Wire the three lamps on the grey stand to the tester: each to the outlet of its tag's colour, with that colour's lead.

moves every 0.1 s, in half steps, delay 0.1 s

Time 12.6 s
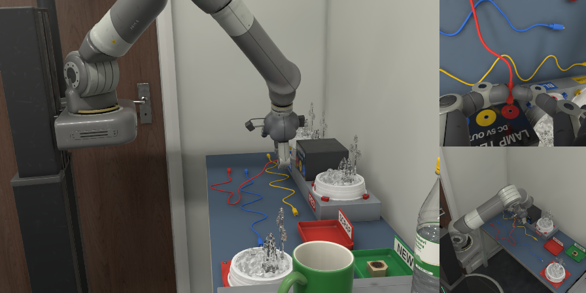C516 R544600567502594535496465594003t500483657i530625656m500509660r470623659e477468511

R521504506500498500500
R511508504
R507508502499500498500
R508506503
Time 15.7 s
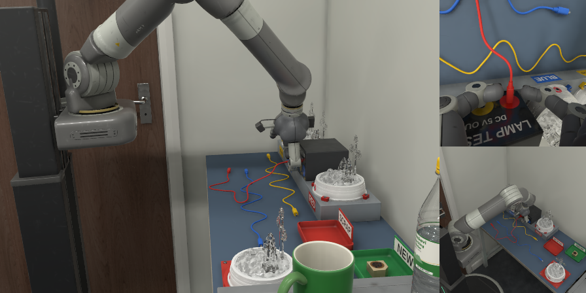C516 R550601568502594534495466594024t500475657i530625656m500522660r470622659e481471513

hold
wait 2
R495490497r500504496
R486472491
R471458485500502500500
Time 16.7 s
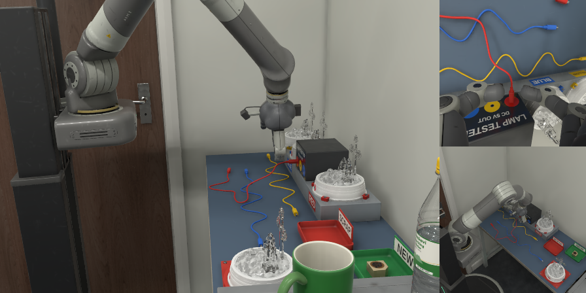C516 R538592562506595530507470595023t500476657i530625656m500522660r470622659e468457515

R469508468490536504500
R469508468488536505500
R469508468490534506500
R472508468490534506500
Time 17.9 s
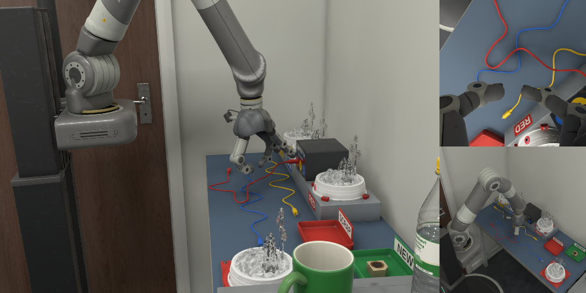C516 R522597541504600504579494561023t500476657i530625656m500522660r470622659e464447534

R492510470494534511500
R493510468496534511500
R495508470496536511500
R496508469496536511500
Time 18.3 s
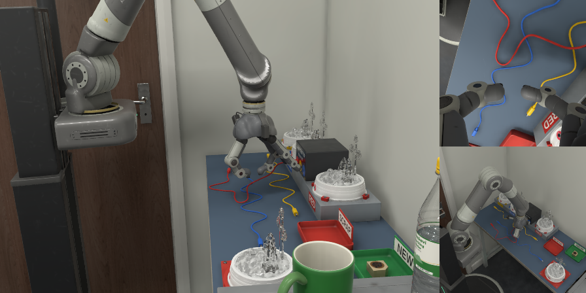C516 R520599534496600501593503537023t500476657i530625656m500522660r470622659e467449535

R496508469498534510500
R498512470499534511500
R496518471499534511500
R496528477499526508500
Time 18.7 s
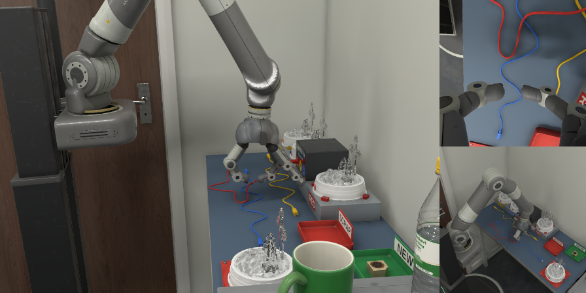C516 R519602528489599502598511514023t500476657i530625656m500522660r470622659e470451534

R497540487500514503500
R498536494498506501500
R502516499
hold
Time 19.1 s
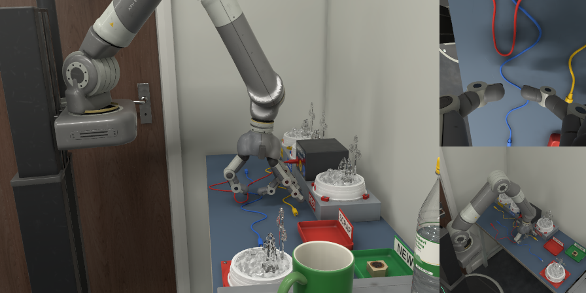C516 R519609525486599503599514503023t500476657i530625656m500522660r470622659e476457532

hold
hold
R500518500
R500532500
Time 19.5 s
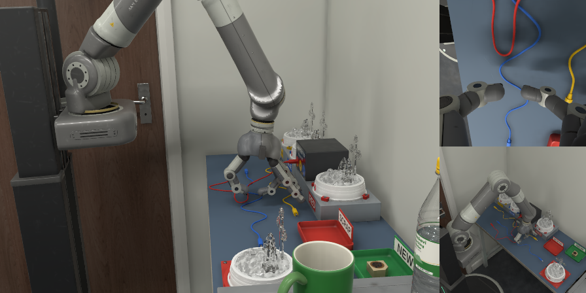C516 R519609525486599502599514504023t500476657i530625656m500522660r470622659e476457533

R491530502
R478518506
R464508510
R454502514r500502498
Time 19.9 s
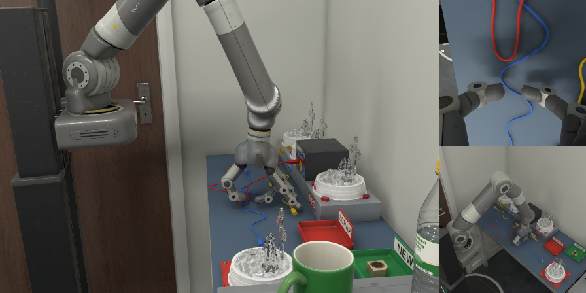C516 R514615526486599502599514504023t500476657i530625656m500522660r470623658e478459532

R448500517r500502498
R448500517r500502498
R449500515501500502500r500503497
R449500515r500504496
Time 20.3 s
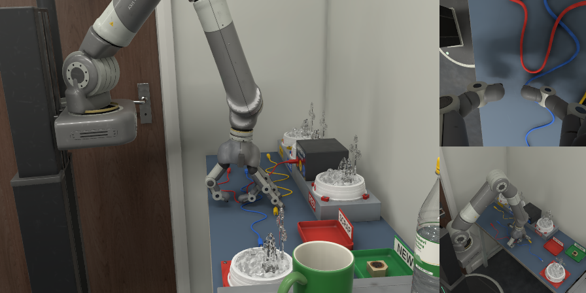C516 R504615530486599502599513504023t500476657i530625656m500522660r470622659e476456534

R447500515r500503497
R449498515
R455492513r500503497
R467482511r500505496
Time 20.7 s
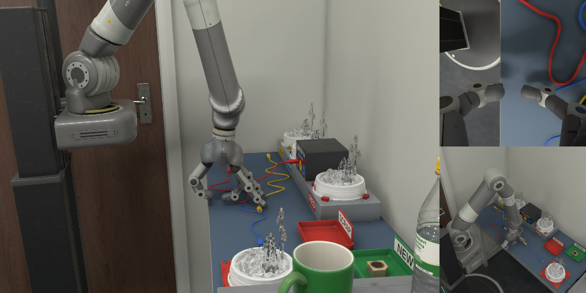C516 R493614533486599503599514504023t500476657i530625656m500522660r470622659e472453535

R494470502499506498500r500504496
R522462494497512497500r500502498
R543474489495520494500
R553494485495526491500
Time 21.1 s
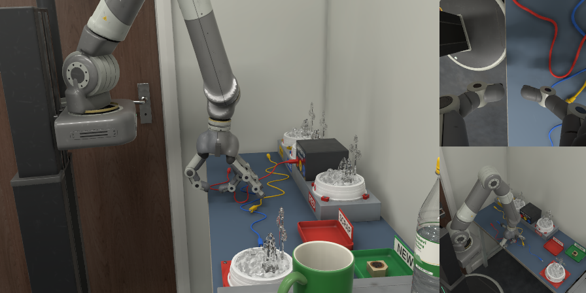C516 R494608533489599502599511497023t500476657i530625656m500522660r470625656e466448537

R556504485494530490500
R555504484492530491500
R553502485491530492500
R552502486491528492500
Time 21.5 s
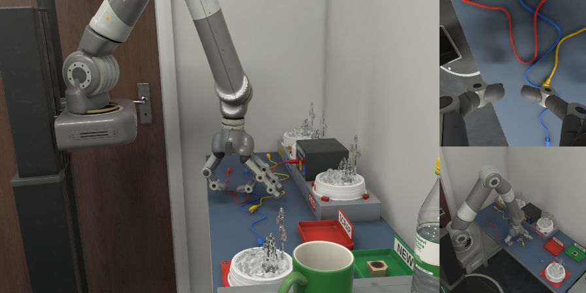C516 R508608529496600498596503471023t500476657i530625656m500522660r470625657e470450541

R552504486491528492500
R549504486491528492500e521514524
R540502488492522494500e517512522
R529500490493514495500e513508521
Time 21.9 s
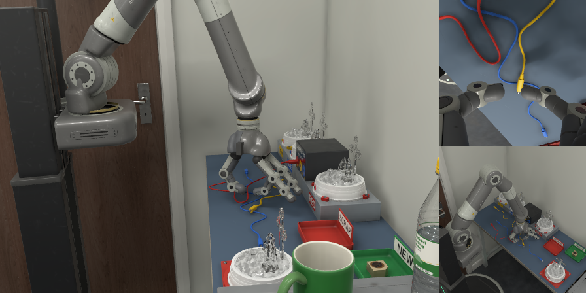C516 R518609526499600492589497454023t500476657i530625656m500522660r470625657e474452545

R516500497496508498500e508504512
hold
hold
hold
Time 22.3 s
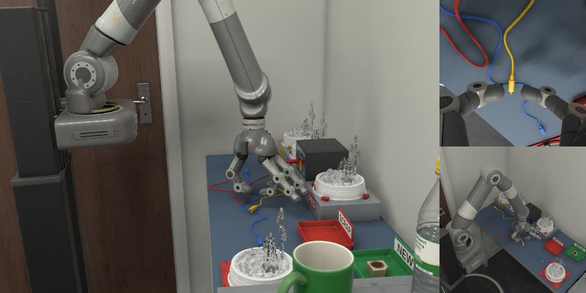C516 R520609525500600490586495449023t500476657i530625656m500522660r470625657e476453548

hold
R496514493500496500500
R495530486500492500500
R497538487500494500500
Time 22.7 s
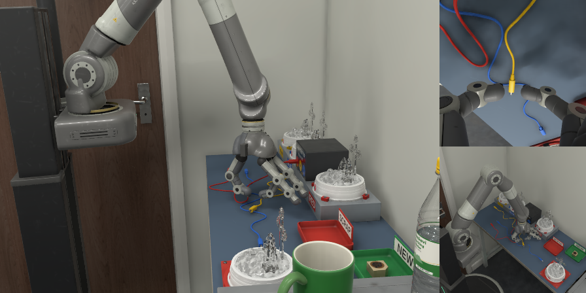C516 R520611524500599490587495451023t500476657i530625656m500522660r470625657e477454547

R499538493
R499530498499498498500
R500522500
hold
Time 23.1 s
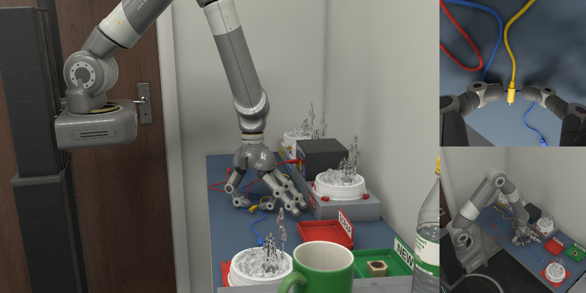C516 R520619523500599490588495454023t500476657i530625656m500522660r470625657e482459545

R500504500t500500501
hold
hold
Rt500504501m500495500
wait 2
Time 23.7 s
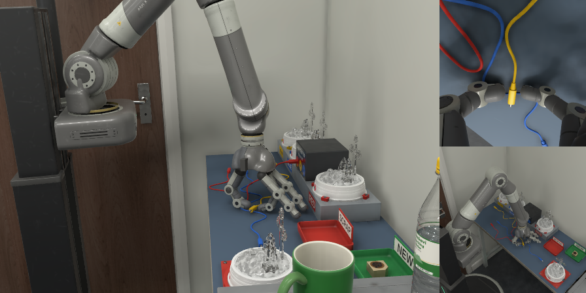C516 R519619523500599490588495454019t500478657i530625656m500520660r470625657e483460545

Rt500503501m500495500
Rt500503501m500495500
Rm500495500
Rt500504500m500495500
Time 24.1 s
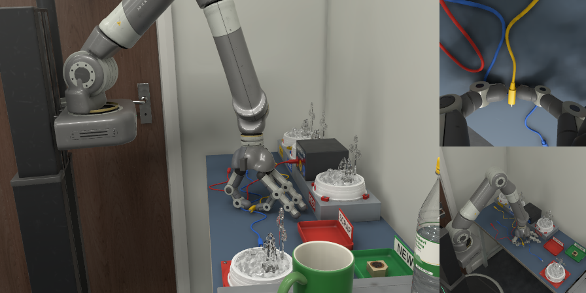C516 R519619523500599490588495454012t500480657i530625656m500514660r470625657e482460545

Rm500495500
Rt500499500m500499500
Rt500508496i500498502m500487492r500496503
Rt500516491i500495504m500475482r500493506
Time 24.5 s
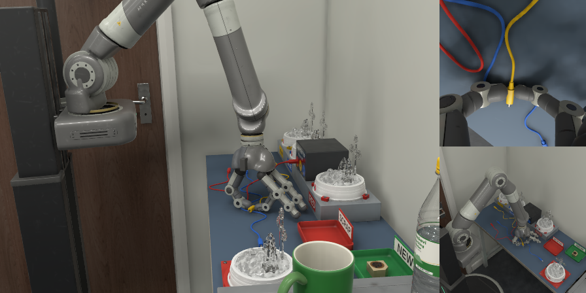C516 R519619523500599490588495454007t500481657i530624657m500511660r470624657e482460545

Rt500522487i500493506m500468474r500493506
R502490499499500496500i500492506r500492506
R502466499496500490500t500521488i500492506m500469476r500492506
R498454504495492488500i500492506r500492506
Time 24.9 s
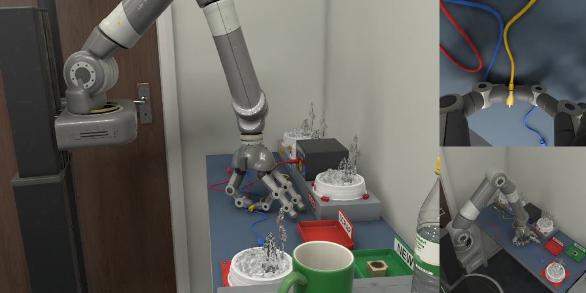C516 R520618523503599489588493454003t500483656i530617663m500509659r470616664e482459546

R498458513495478488500i500492505r500492505
R502472517496470493500i500492505m500468475r500492505
R502484517498466494500i500492505r500492505
R500490518499464496500i500493504r500492505
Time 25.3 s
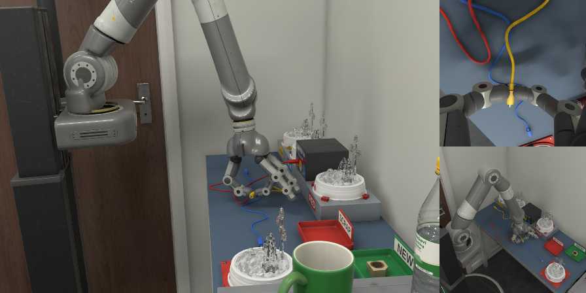C516 R520610526512598487594484470003t500483656i530607669m500510659r470606670e474452549

R500490518500464497500i500493504r500492504
R502490520502464496500i500493504r500495502
R500492518502464496500
R500490518502464496500i500494503r500497501
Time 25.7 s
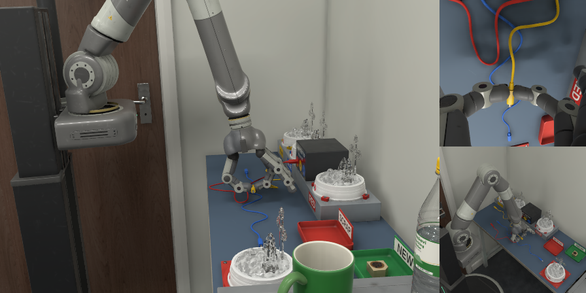C516 R520608530518598492598481497003t500483656i530599674m500510659r470598675e470449546

R502490520503464497500
R503490519503464497500
R505490517503464497500
R504490520503464497500
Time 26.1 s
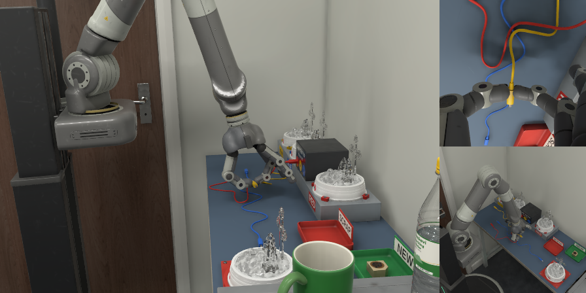C516 R521605534522597499595479525003t500483656i530595676m500510659r470595676e466448539

R506492519503464497500
R507492517503464497500
R509490519503464497500
R512490519503464497500
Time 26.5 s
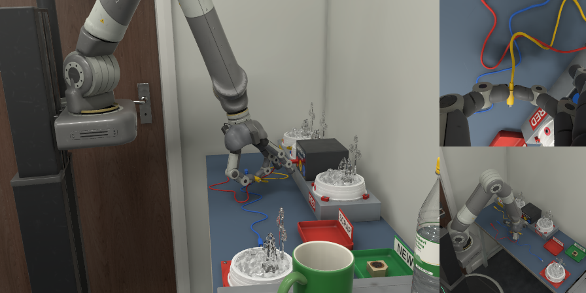C516 R522603539523597506584477550003t500483656i530595676m500510659r470595676e463448529

R512492519505464496500
R514492519506466498500
R514490519504466499500
R516490521504464499500
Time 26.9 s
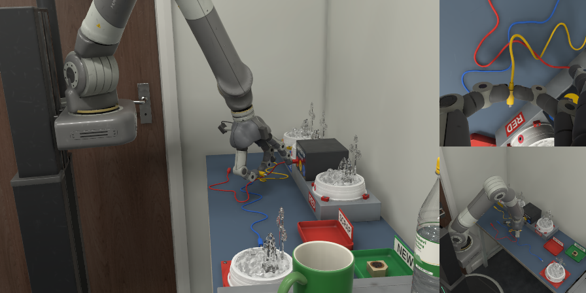C516 R525601543522596515567474570003t500483656i530595676m500510659r470595676e460450518

R519492521504464499500
R519492518504464499500
R519492518504464499500
R522490518504464499500
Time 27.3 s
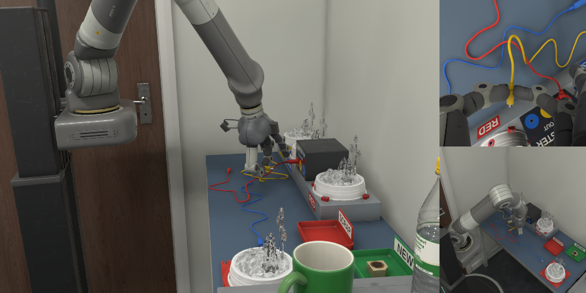C516 R529599548518596523544471585003t500483656i530595676m500510659r470595676e459456508

R523490520504464499500
R521492521506464500500
R520492520506464500500
R523494520504466502500
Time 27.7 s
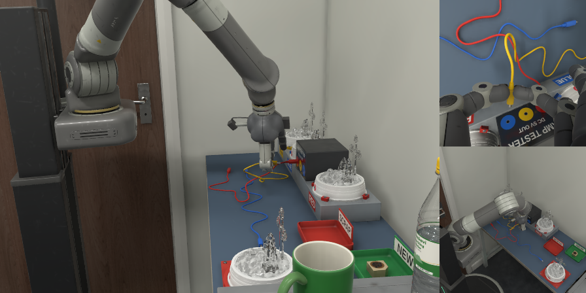C516 R534597552510595531519468593003t500483656i530595676m500510659r470595676e461463499

R528500520503466500500
R534510518503474500500
R538522509503486500500
R528522505500494500500
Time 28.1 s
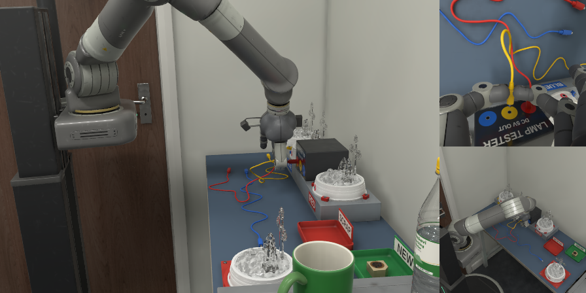C516 R540598556502594534498466594003t500483656i530595676m500510659r470595676e468472496

R511510501
hold
R499500498
hold
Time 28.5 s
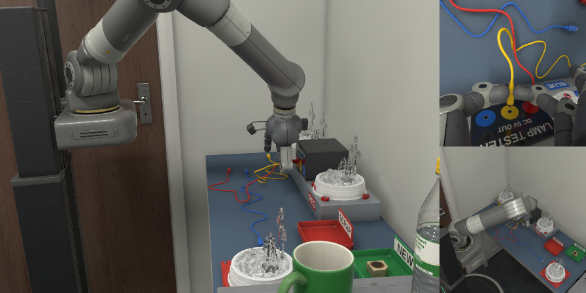C516 R543600556502594534496466594003t500483656i530594676m500510659r470595676e472476496

Ri500515492r500515492
Ri500521488r500521488
Ri500521487r500520487
Ri500518487r500518486
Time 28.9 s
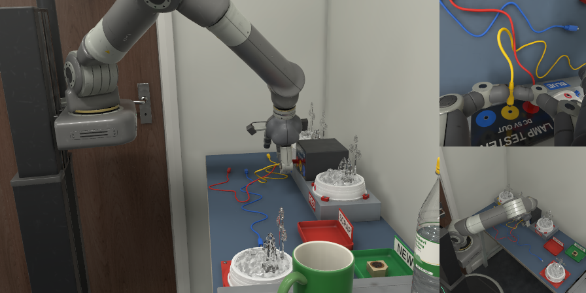C516 R543600556502594534496466594003t500483656i530610668m500510659r470611668e472476496

Ri500513489r500513490
hold
hold
hold
